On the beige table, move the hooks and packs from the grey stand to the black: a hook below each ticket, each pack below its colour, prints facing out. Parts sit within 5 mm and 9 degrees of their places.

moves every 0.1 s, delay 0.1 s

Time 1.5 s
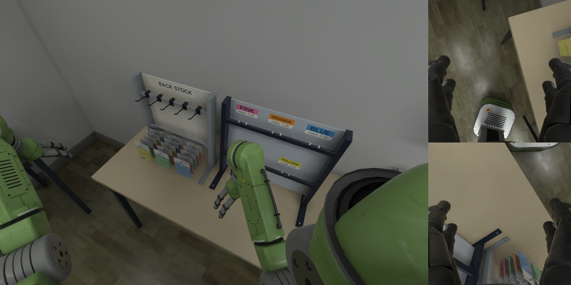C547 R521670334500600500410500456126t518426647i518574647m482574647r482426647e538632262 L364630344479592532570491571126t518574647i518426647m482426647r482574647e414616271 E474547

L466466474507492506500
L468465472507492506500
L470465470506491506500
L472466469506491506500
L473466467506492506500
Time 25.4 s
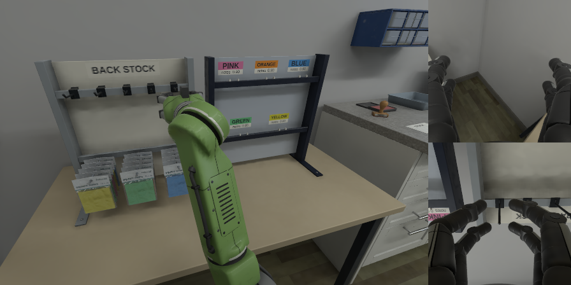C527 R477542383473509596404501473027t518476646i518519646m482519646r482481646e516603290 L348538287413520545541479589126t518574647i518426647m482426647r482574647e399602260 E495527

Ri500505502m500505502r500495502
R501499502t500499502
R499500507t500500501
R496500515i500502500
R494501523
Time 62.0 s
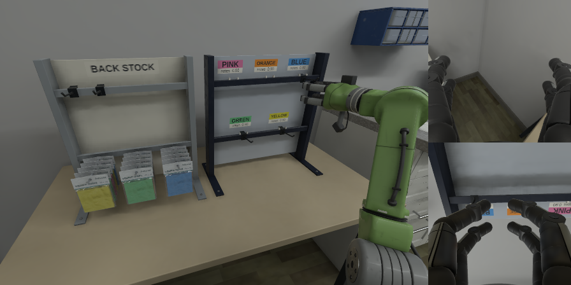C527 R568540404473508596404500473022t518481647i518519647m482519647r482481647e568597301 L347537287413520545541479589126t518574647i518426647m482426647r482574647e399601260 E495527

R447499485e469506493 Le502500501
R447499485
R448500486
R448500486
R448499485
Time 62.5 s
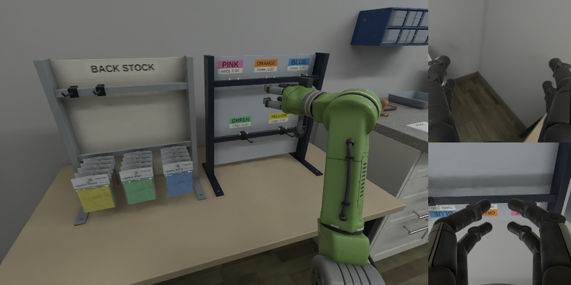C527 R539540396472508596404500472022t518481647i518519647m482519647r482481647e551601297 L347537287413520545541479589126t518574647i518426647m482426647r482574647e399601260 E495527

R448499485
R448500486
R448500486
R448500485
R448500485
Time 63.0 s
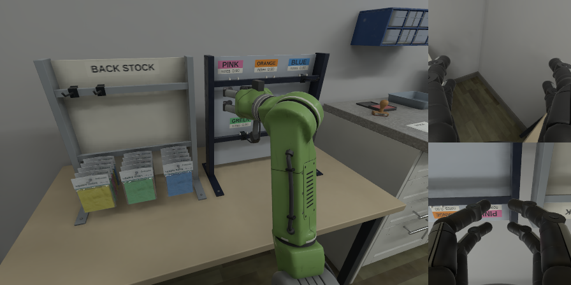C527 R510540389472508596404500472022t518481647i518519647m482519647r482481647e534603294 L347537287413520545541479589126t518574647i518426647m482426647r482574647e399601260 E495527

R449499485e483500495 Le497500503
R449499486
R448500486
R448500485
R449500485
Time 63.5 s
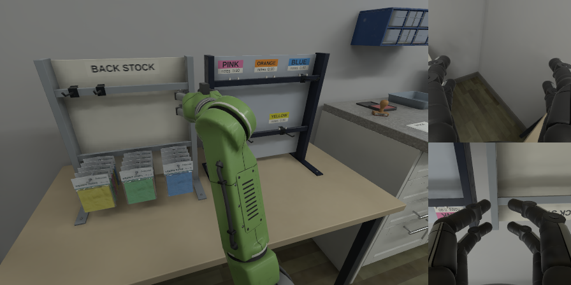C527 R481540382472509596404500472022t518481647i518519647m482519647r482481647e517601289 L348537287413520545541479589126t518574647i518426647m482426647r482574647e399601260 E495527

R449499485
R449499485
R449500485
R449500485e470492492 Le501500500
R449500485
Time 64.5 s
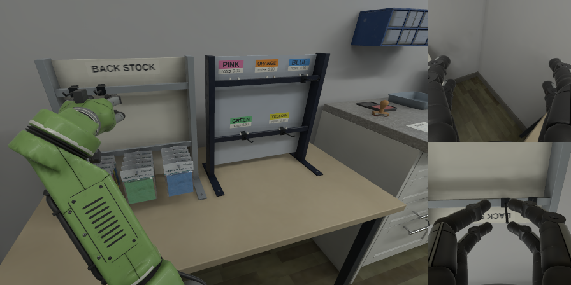C527 R429540369472509596404500472022t518481647i518519647m482519647r482481647e491591279 L348537287413520545541479589126t518574647i518426647m482426647r482574647e399601260 E495527

hold
hold
hold
R501499500
hold
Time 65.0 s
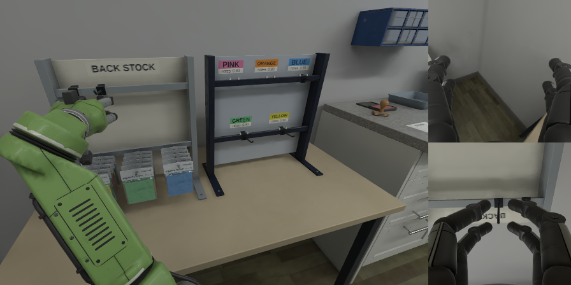C527 R428541368472508596404500472022t518481647i518519647m482519647r482481647e490591279 L348537287413520545541479589126t518574647i518426647m482426647r482574647e399601260 E495527

R500499502
R499499507
R497500515
R495500524500500500500
R494501528
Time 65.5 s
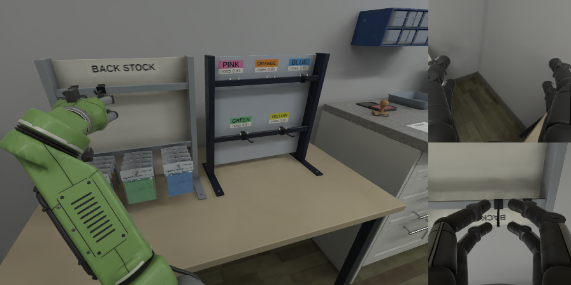C527 R426541373472509596404500472022t518481647i518519647m482519647r482481647e490588283 L348537287413520545541479589126t518574647i518426647m482426647r482574647e399601260 E495527

R494500526
R494500522
R495500519
R497500515
R498499511
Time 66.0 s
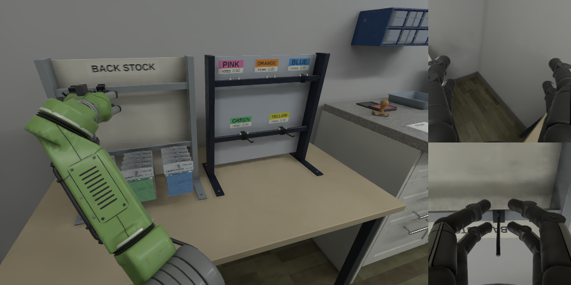C527 R423541386472509596404500472022t518481647i518519647m482519647r482481647e489582288 L348537287413520545541479589126t518574647i518426647m482426647r482574647e399601260 E495527

R499499506
hold
hold
Rt500503500i500497500m500496500r500503500
Rt500506500i500495500m500494500r500506500
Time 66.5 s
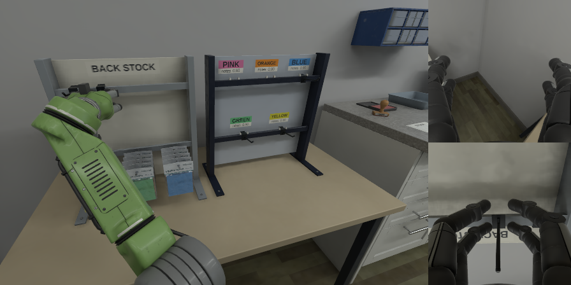C527 R422542389472509596404500472022t518481647i518519647m482519647r482481647e489580290 L348537287413520545541479589126t518574647i518426647m482426647r482574647e399601260 E495527

Ri500495500
Rt500506500i500495500m500494500r500506500
Rt500505500i500495500m500494500r500506500
Rt500505500i500495500m500494500r500506500
Rt500505500i500495500m500494500r500506500
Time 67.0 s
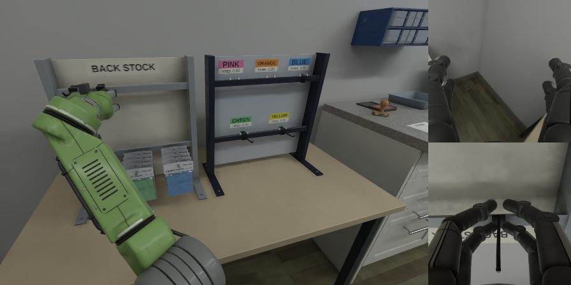C527 R422542389472509596404500472004t518491647i518511647m482509647r482490647e489580290 L348537287413520545541479589126t518574647i518426647m482426647r482574647e399601260 E495527

Rt500505500i500495500m500495500r500502500
Ri500495500m500499499r500501499
Rt500503499i500496498m500493497r500507497
Rt500506496i500491495m500488494r500513494
Rt500503498i500496497m500493497r500508497
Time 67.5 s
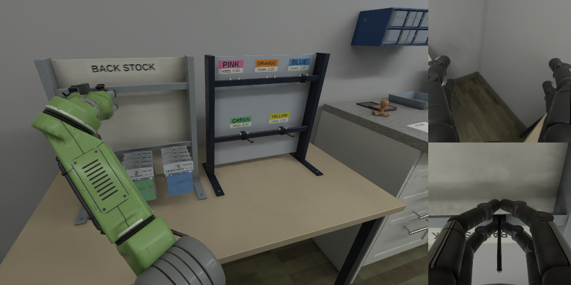C527 R422542389472509596404500472000t518495647i518507647m482508647r482491647e489580289 L348537287413520545541479589126t518574647i518426647m482426647r482574647e399601260 E495527

Rm500493497
Rt500502499
hold
R502498499
R503498499
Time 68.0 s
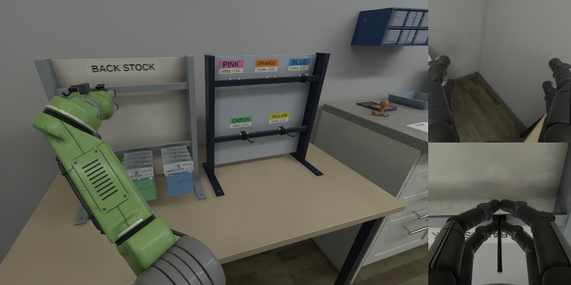C527 R422542389472509596404500472000t518495646i518507646m482508647r482491647e489580290 L348537287413520545541479589126t518574647i518426647m482426647r482574647e399601260 E495527

hold
hold
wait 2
R501492498
R501484498
R502479497
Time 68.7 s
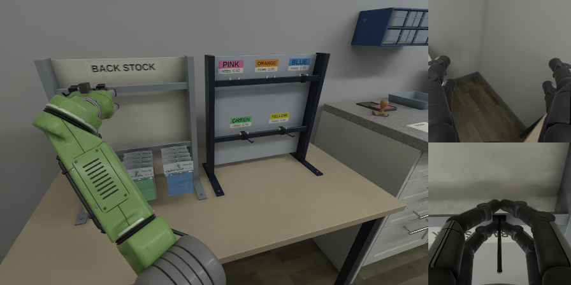C527 R422540389472509596404500472000t518495646i518507646m482508647r482491647e489579290 L348537287413520545541479589126t518574647i518426647m482426647r482574647e399601260 E495527

R503478493
R507485480
R513493468
R524497467
R536498473
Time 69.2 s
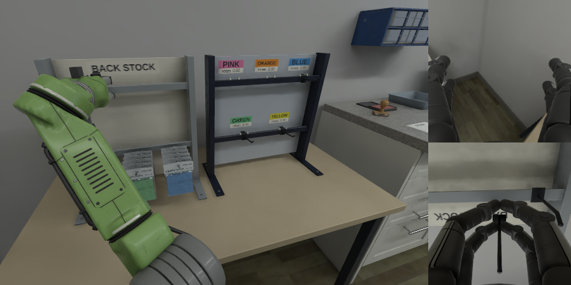C527 R426532380472508596404500472000t518495646i518507646m482508647r482491647e490580285 L348537287413520545541479589126t518574647i518426647m482426647r482574647e399601260 E495527

R546499490
R552499507
R554500515
R553500515
R553499514
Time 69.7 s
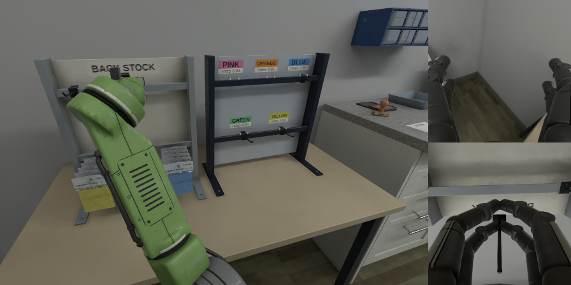C527 R451532379472508596404500472000t518495646i518507646m482508647r482491647e503590288 L348537287413520545541479589126t518574647i518426647m482426647r482574647e399601260 E495527

R553499514t500502498
R553499515
R552499515t500502499i500497499
R552499514
R552499514
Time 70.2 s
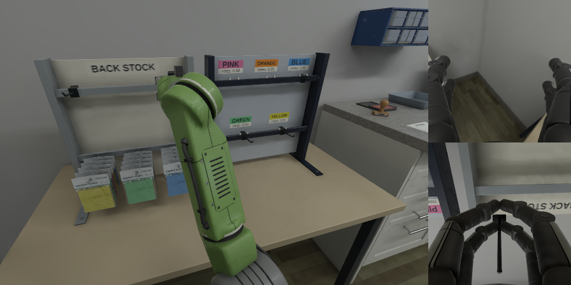C527 R479532387472508596404500472000t518494646i518507646m482508647r482491647e519593294 L348537287413520545541479589126t518574647i518426647m482426647r482574647e399601260 E495527

R553499514t500502499
R553499514
R553499514
R552499515
R552499515
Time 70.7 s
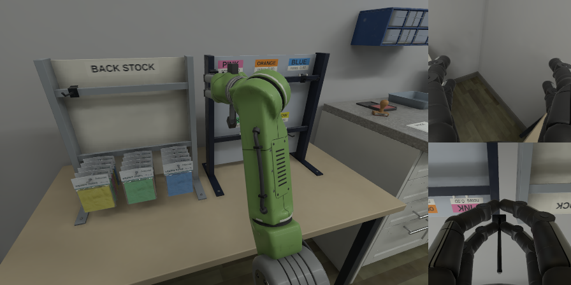C527 R505532395472509596404500472000t518494646i518507646m482508647r482491647e533593298 L348537287413520545541479589126t518574647i518426647m482426647r482574647e399601260 E495527

R552499514
R553500514
R552499514t500503499i500496498
R549500515
R546499517
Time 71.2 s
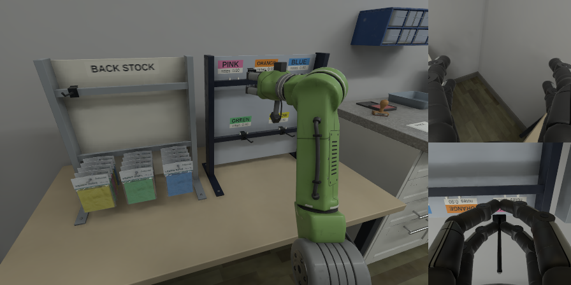C527 R533532403472509596404500472000t518494646i518507646m482508647r482491647e550591302 L347537287413520545541479589126t518574647i518426647m482426647r482574647e398601260 E495527

R540500521i500496499
R533500524
R523501521t500502499i500497499
R513500515
R506500507
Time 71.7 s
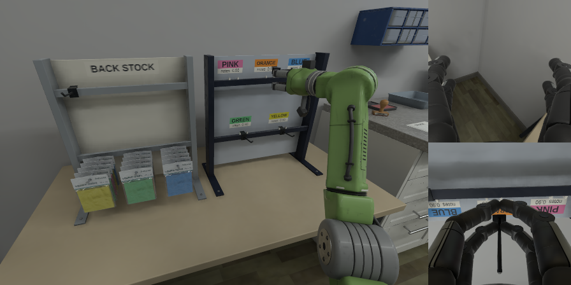C527 R553532416472509595404500472000t518494646i518507646m482508647r482491647e561585307 L347537287413520545541479589126t518574647i518426647m482426647r482574647e398601260 E495527

hold
hold
hold
hold
hold
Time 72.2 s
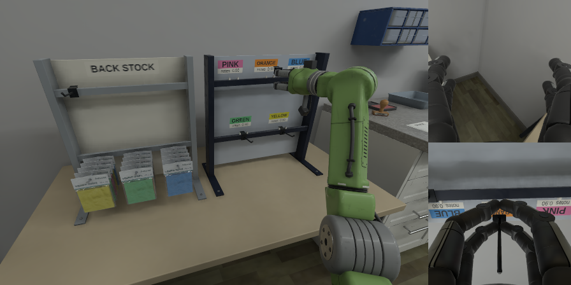C527 R554532417472509596404500472000t518494646i518507646m482508647r482491647e561585308 L347537287413520545541479589126t518574647i518426647m482426647r482574647e398601260 E495527

R500499499t500503499i500496498
R499499499
hold
Rt500502499i500497499
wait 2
R499500505499500499500
R497500512498500499500
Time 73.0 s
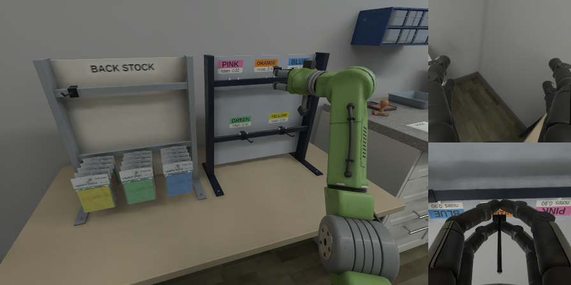C527 R553532417472509596404500472000t518494646i518507646m482508647r482491647e561584308 L347537287413520545541479589126t518574647i518426647m482426647r482574647e398601260 E495527

R495499518498500500500
R494500520498500500500
R496505514
R498510507499500500500t500503499i500496498
R500512502
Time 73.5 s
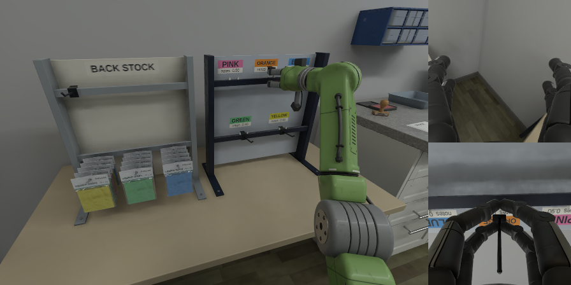C527 R551535426472513595404500472000t518494646i518507646m482508647r482491647e560580312 L348537287413520545541479589126t518574647i518426647m482426647r482574647e399601260 E495527

R501513500
R501513499t500502499i500497499
R501511499
R501506499
hold
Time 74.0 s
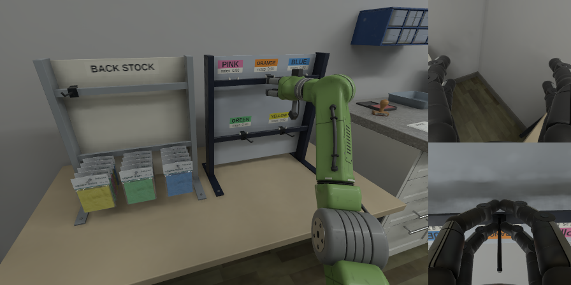C527 R551541427472513595404499472000t518494646i518508646m482508647r482491647e559585311 L347537287413520545541479589126t518574647i518426647m482426647r482574647e398601260 E495527

Rt500498500i500500499m500498498r500503498
Rt500491500i500507500m500505499r500496499
Rt500488501i500511501m500510500r500491500
Rt500490501i500510501m500511500r500490500
Rm500508500r500493500
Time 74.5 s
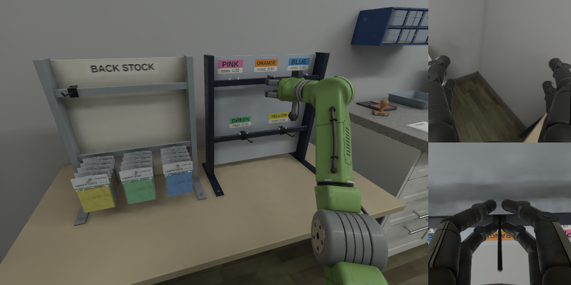C527 R551541427472513595404499472010t518486646i518513646m482512646r482488646e559585311 L347537287413520545541479589126t518574647i518426647m482426647r482574647e398601260 E495527

Rt500498500m500503500
hold
hold
hold
R502499491501500500500
R505498483
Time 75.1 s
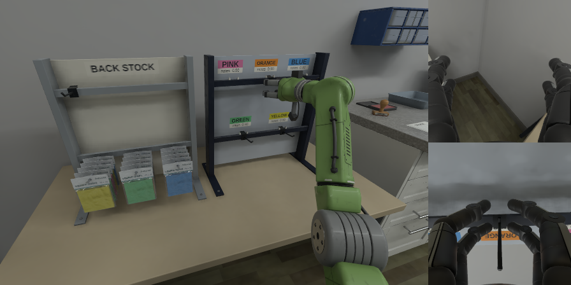C527 R551541425472512595404500472021t518481647i518519647m482519647r482481646e560586310 L347537287413520545541479589126t518574647i518426647m482426647r482574647e398601260 E495527

R509498472502500500500
R511497463503500500500
R513497458
R510496457501500501500
R494497461
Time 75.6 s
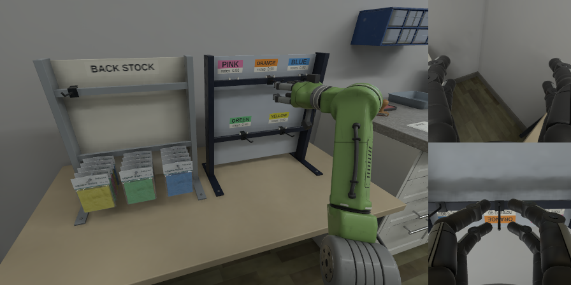C527 R556540406473509596404500473021t518481647i518519647m482519647r482481646e562596301 L347537287413520545541479589126t518574647i518426647m482426647r482574647e398601260 E495527

R474498467500499500500
R459499476
R451499483
R448499486
R448499486
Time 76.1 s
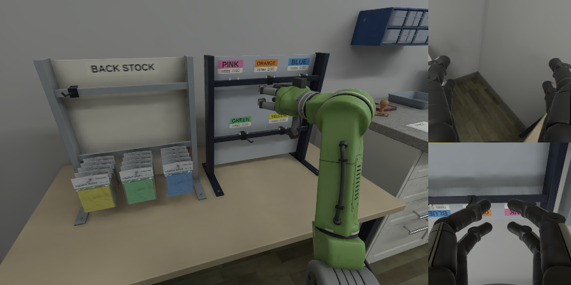C527 R535539394472509596404500472021t518481647i518519647m482519647r482481646e551601296 L347537287413520545541479589126t518574647i518426647m482426647r482574647e399601260 E495527

R449500486
R450500486
R450500486
R449500486
R449500486
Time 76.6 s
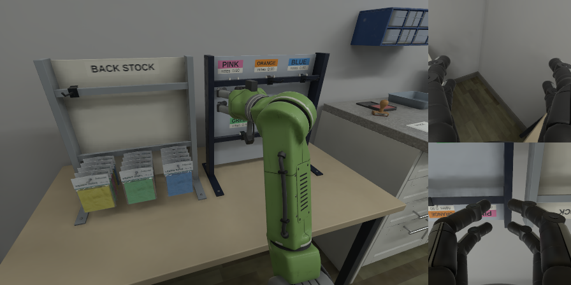C527 R509540388472509596404500472021t518481647i518519647m482519647r482481646e537602293 L347537287413520545541479589126t518574647i518426647m482426647r482574647e399601260 E495527

R450499486
R450499486
R450500486
R450500486
R450500486
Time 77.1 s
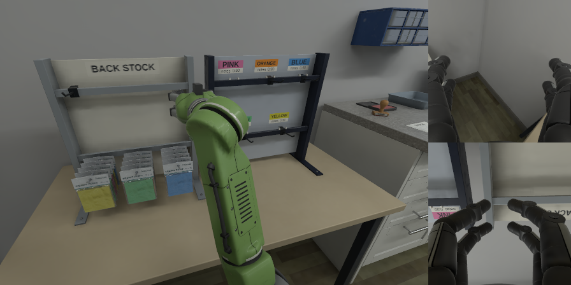C527 R481540381472509596404500472021t518481647i518519647m482519647r482481646e521601289 L348537287413520545541479589126t518574647i518426647m482426647r482574647e399601260 E495527

R449500485
R450499485
R450499486
R450500486
R450500486
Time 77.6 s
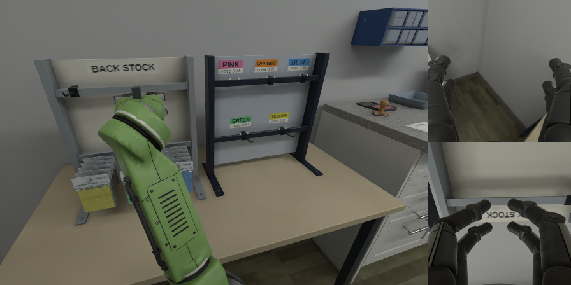C527 R452540374472509596404500472021t518481647i518519647m482519647r482481646e505597284 L348537287413520545541479589126t518574647i518426647m482426647r482574647e399601260 E495527

R450500486
R450499485
R451499485
R453500486
R458500488
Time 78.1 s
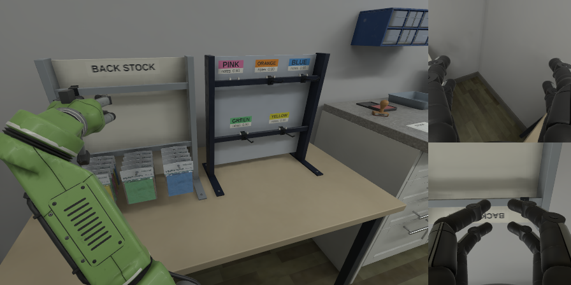C527 R422540366473509596404500472021t518481647i518519647m482519647r482481646e488587277 L348537287413520545541479589126t518574647i518426647m482426647r482574647e399601260 E495527

R469499491
R481499493
R492499496
hold
hold
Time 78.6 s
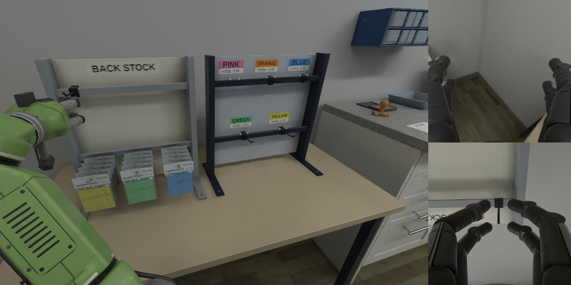C527 R412540363472509596404500472021t518481647i518519647m482519647r482481646e483583275 L348537287413520545541479589126t518574647i518426647m482426647r482574647e399601260 E495527

hold
hold
hold
R502499499
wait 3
R500500505
